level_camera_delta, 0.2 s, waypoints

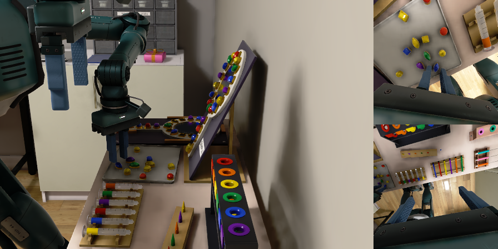R -162 169 590, 0 100 0, 1 0 -100, 110. L -167 451 977, 0 100 0, -69 0 -72, 22. Base. Camera 1290, 0 35 94, 100 -1 0

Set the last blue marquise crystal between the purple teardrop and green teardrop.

R500500500 L500505500 B500500500
